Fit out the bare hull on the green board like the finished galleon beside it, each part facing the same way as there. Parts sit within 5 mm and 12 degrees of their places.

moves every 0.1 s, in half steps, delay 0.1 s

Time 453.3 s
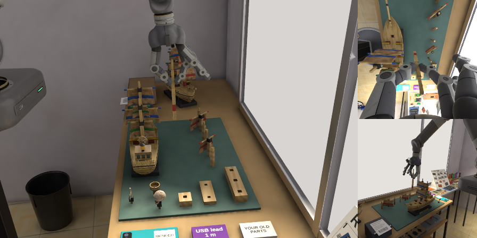C525 R487591521509600501599491510002t500486675i530594676m500511678r470608670e401466503

R408520545500500500500e446486504
R415536530
R430546518
R457548509
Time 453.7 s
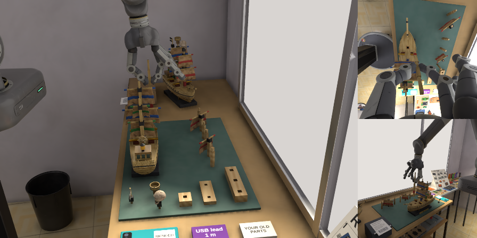C525 R467595531510600501599490509002t500486675i530594676m500511678r470608670e389463504

R480540503
R494522500
R499506498
hold
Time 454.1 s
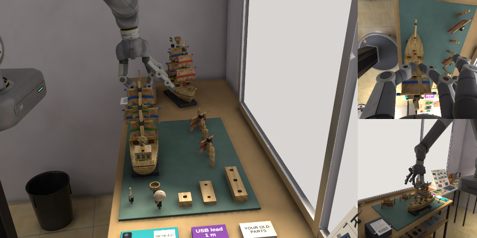C525 R461603532510600501599490510002t500486675i530594676m500511678r470608670e389464506

hold
hold
hold
hold
R500504500
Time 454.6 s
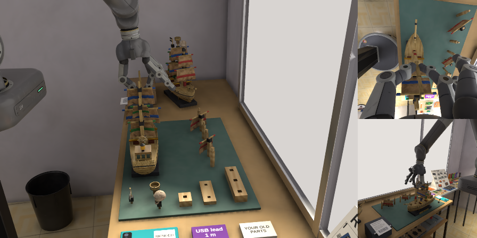C525 R461603532509600501599491509002t500486675i530594676m500511678r470608670e390464506

R501510502
R500512500
R500510500
R500508500
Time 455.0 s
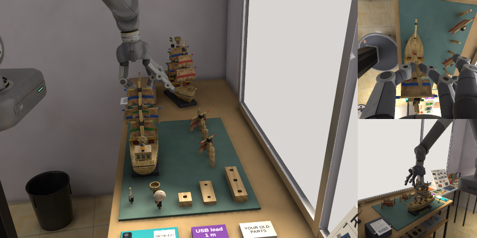C525 R461606532509600501599491510002t500486675i530594676m500511678r470608670e391465508

R500506500
hold
hold
hold
R500512500
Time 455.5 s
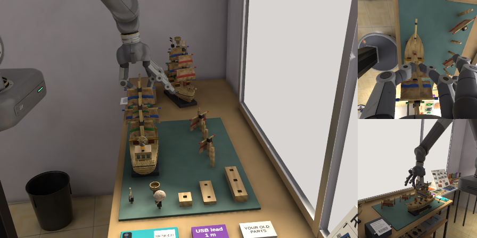C525 R461606532509600501599491510002t500486675i530594676m500511678r470608670e391465508

R500526500
R500526500
R498518501
R500508500
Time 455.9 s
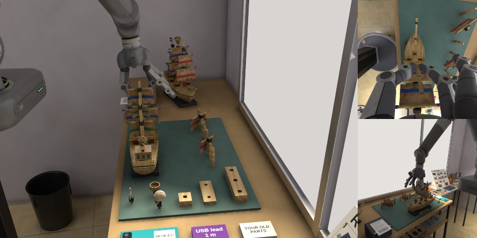C525 R461611532509600501599491509002t500486675i530594676m500511678r470608670e393467510

R500502500
R500500500
hold
Rt500515494m500476489
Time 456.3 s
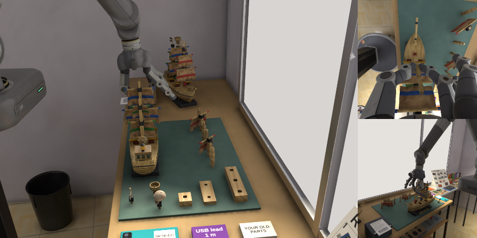C525 R461612532509600501599491509002t500486675i530594676m500511678r470608670e394468511

R500500500t500505498m500492497
Rt500499500m500501500
Rt500498500m500502500
Rt500497500m500503500
Rt500496500m500503500
Rt500493500i500514493m500506500r500508494
Rt500496500i500520489r500512491
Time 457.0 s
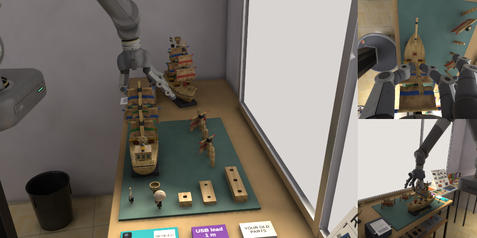C525 R461612532509600501599491509012t500481676i530597675m500516678r470609669e394468511

Rt500497500r500512490
Ri500517488r500509493
Rr500505496
Ri500509493
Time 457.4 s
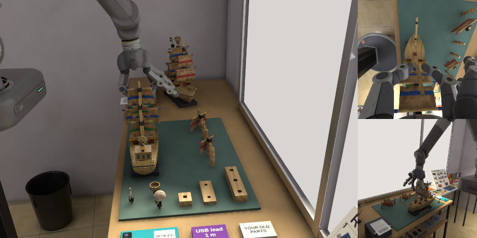C525 R461612532509600501599491509018t500478676i530619661m500520678r470620661e394468511

Ri500505496r500505496
hold
hold
Ri500501499
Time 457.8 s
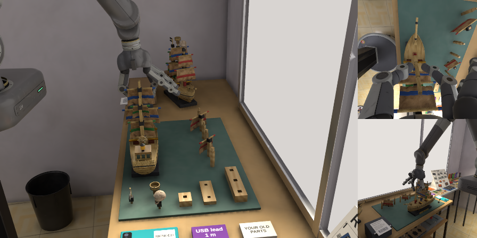C525 R461612532509600501599491509019t500478676i530624658m500520678r470623659e394468511

Rr500502498
hold
hold
Rr500503497
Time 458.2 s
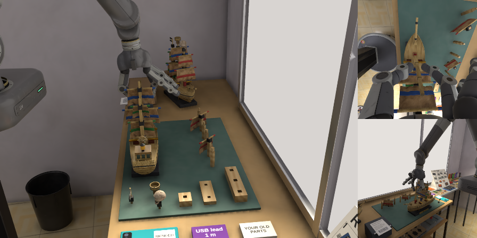C525 R461612532509600501599491509019t500478676i530624657m500520678r470622659e394468511

hold
hold
R500482500
R500462500
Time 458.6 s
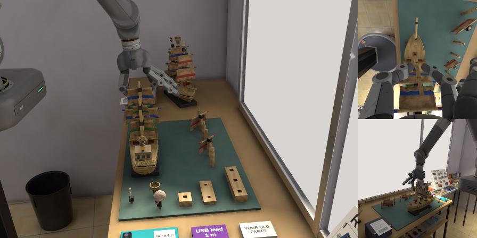C525 R461611532509600501599491509019t500478676i530624657m500520678r470622659e394468511

R499442498
R499432498
R500428500
R501432502t500496500m500504500e470480470
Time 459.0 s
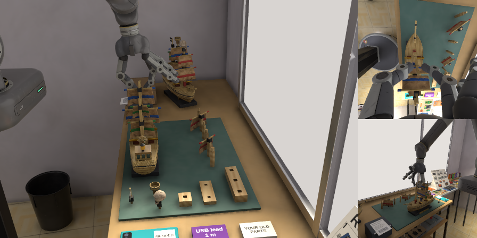C525 R461596532510600501599490509019t500478676i530624657m500520678r470622659e387461502

R504448505t500494500m500506500
R507468513m500505500
R521492529498498501500
R537510546498496501500
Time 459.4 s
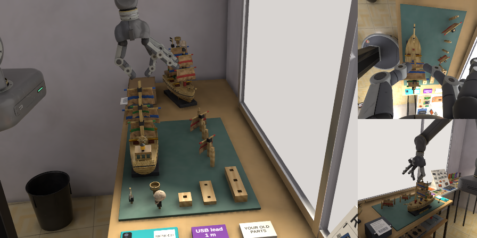C525 R462588534510600501599490510029t500473676i530624657m500525678r470622659e384459499

R553532555500488500500
R565546558500480500500
R573554551500476500500
R575558546503476501500
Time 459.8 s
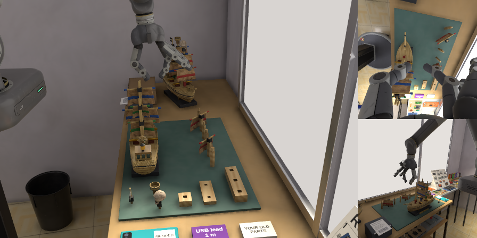C525 R476597547508600501597492523030t500472676i530624657m500525678r470622659e397471514

R578562540503474501500
R578562536502472499500
R579564532502472499500
R578566530502472499500e571574522
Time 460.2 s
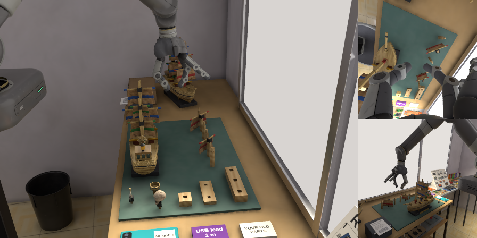C525 R493611556506600502590493542030t500472676i530624657m500526678r470622659e414486522

R578568528502470499500
R573570527502470499500
R568570525504470499500
R559568522503472497500
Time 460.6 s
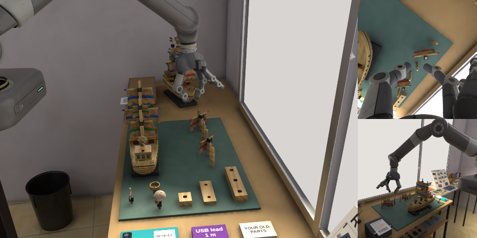C525 R507625562505600503580494559030t500472676i530624657m500526678r470622659e426500524

R539554516501478497500
R520538510501484497500
R510518503501490497500
hold
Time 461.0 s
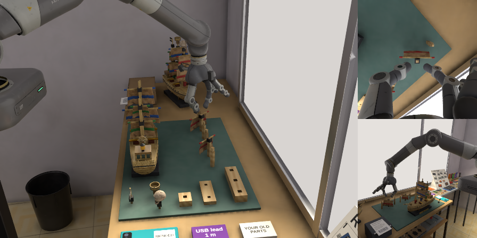C525 R514635565505600504571494571030t500472676i530624657m500526678r470622659e435514524

R500498500502500499500
hold
hold
R500500500
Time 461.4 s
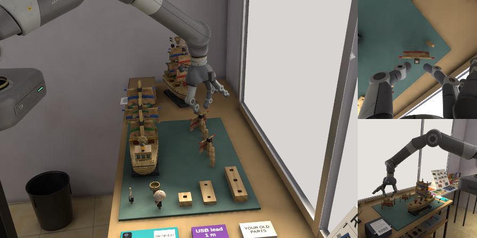C525 R514635565505600505570493571030t500472676i530624657m500526678r470622659e436515524

hold
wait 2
R501512497
R501524497
R502532499
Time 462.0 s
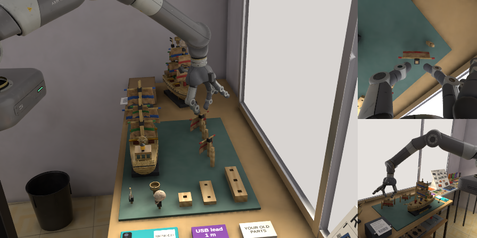C525 R514638565505600505570493571030t500472676i530624657m500526678r470622659e436516524

R502534499
R501528497
R501518497
R500510500
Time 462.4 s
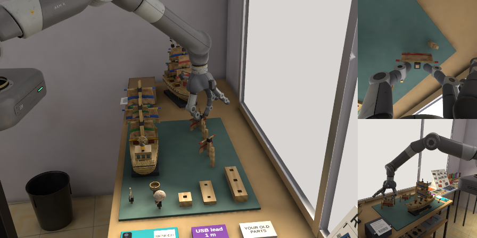C525 R515644564505600505570493571030t500472676i530624657m500526678r470622659e438520524

hold
hold
Rt500504500m500495500r500502498
Rt500505500
Rm500495500
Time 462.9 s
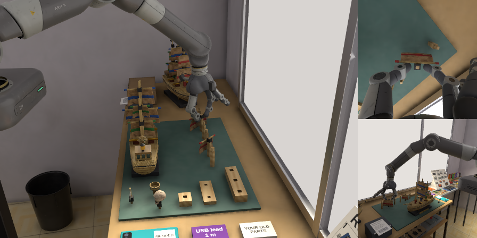C525 R515644565505600505570493571029t500473676i530624657m500525678r470622659e438521524

Rt500505500m500494500r500503497
Rt500505500m500494500
Rt500505500m500494500
Rt500505500m500494500
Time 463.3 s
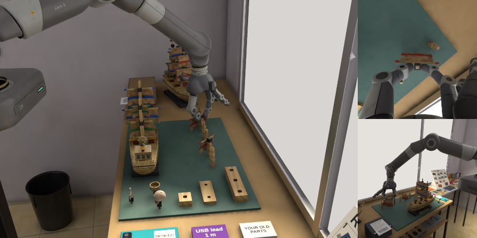C525 R515644565505600505570493571016t500478676i530624657m500518678r470621660e438521524

Rt500501500m500498499
Rt500506497i500497503m500488495r500502498
Rt500513494i500494505m500478489r500499501
Rt500519492i500493506m500471485r500495504
Rt500513495i500492506m500479491r500492506
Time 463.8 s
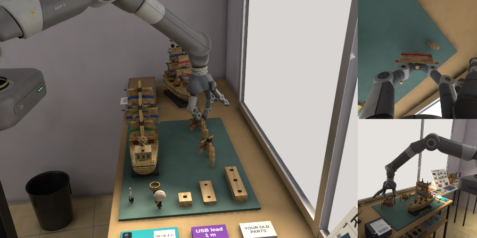C525 R515645565505600505570493571011t500481675i530622659m500515678r470619662e438521524

Rt500507497i500492506m500487495r500491506
Ri500492506r500492506
Ri500492505r500492505
R499496498i500492505r500493504
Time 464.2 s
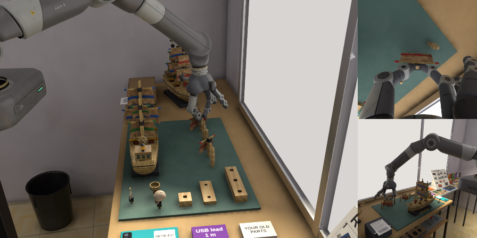C525 R515644565505600505570493571011t500481675i530612667m500515678r470610669e438521524

R499486498i500492505r500497502
R497472499i500492505r500496502
R497458499500504500500i500492504r500496502
R492448496500508500500i500493503r500498501
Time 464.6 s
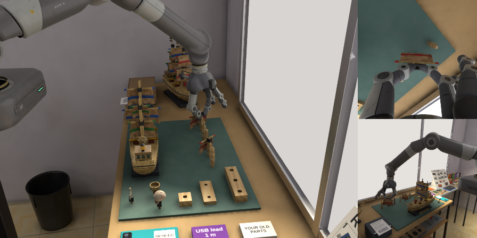C525 R515640565505600505570493571011t500481675i530602673m500515678r470603673e437517524

R476438492500516500500i500495502m500487495r500497501
R456432484498526501500i500496502e451430506
R441428478499530503500t500508497m500486494e441422506
R434430476501530502500t500510496m500483492r500496501
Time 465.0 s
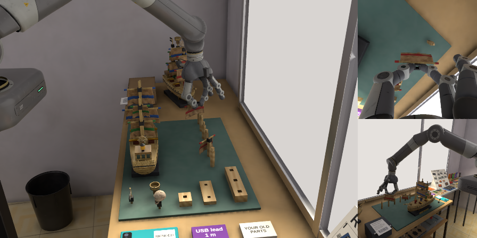C525 R510629562506600505578493562011t500481675i530596675m500515678r470599674e430506524

R431432473501528502500t500512495m500480491r500496502
R429434472499528503500t500514495m500478490
R427434473499528503500t500516493m500475488
R426436471498526501500t500518493m500473487
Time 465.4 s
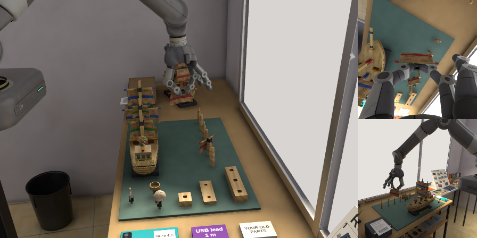C525 R493612556506600504591493541010t500481675i530594677m500515678r470595676e412484521

R425438469498524501500
R425440467499524503500t500517493
R424444465499524503500
R423448463499522503500
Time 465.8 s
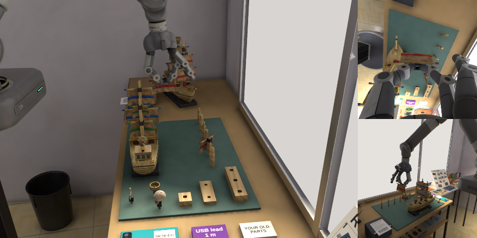C525 R479600550507600503597492525010t500482675i530594677m500515678r470595676e401473515

R429456461499516503500e438456456
R440466462499510503500
R459486468
R479500476
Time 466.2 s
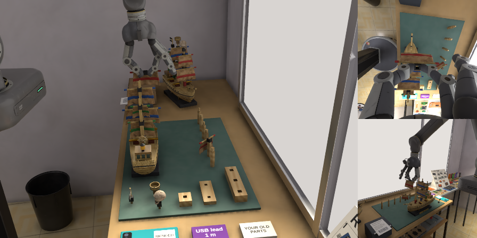C525 R463590541507600503599493512010t500482675i530594677m500515678r470595676e387462504

R493504487t500515494m500476489r500499500
Rt500509497i500499500m500484494r500498500
Rt500506498m500488496r500499500
Rm500487495
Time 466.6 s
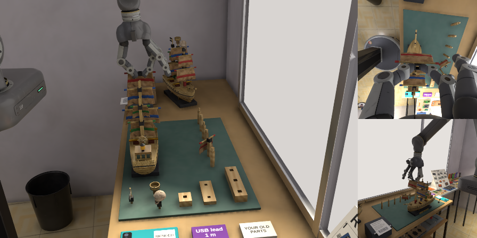C525 R461590538506600503599493512010t500482675i530594677m500515678r470594677e386461502

Rt500507497i500501500r500501500
hold
hold
R500500489
R500500477
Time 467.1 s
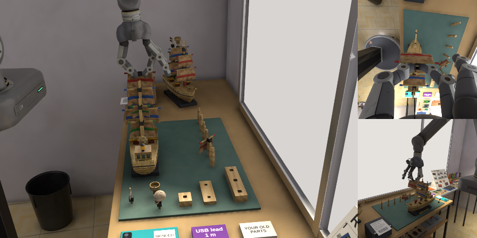C525 R461590538506600502599494512011t500481675i530594677m500515678r470594677e386461502

R500502470
R501502472
R501506478
R501512485
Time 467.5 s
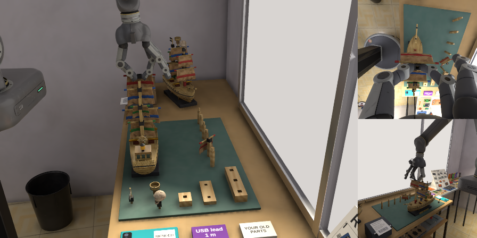C525 R461591532506600503599494512011t500481675i530594677m500515678r470594677e387460499

R501516491
R501522496
R500530500
R500536500
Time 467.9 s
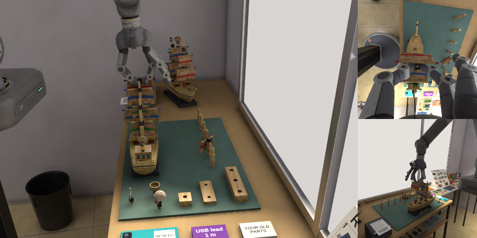C525 R461595530506600502599494512011t500481675i530594677m500515678r470594677e388460500

R500530500
R500518500
R500510500
R499508498
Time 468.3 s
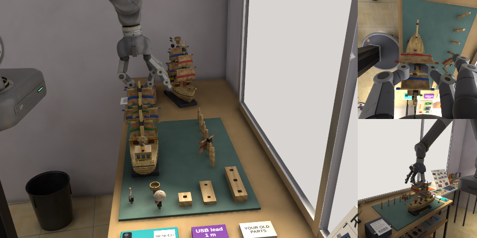C525 R461601531506600502599494512011t500481675i530594677m500515678r470594677e391463504

hold
R500502500
hold
hold
R500512500
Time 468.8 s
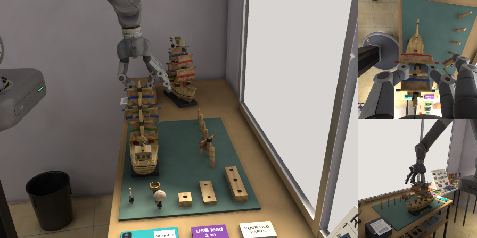C525 R461602531506600502599494512011t500481675i530594677m500515678r470594677e391463504

R500526500
R500536500
R500540500
R499542498
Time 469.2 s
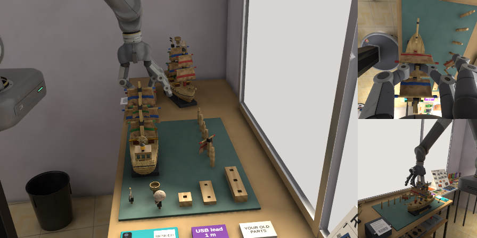C525 R461608531506600502599494512011t500481675i530594677m500515678r470594677e395466508

R499540498
R500530500
R500520500
R499508498
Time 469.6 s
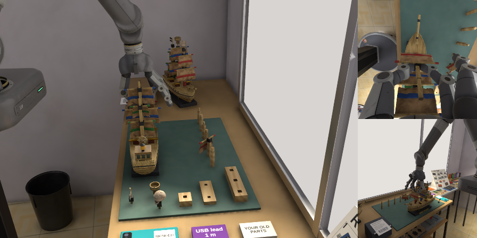C525 R461615531506600502599494512011t500481675i530594677m500515678r470594677e398469511

R499502498
hold
hold
Rt500504499m500493498
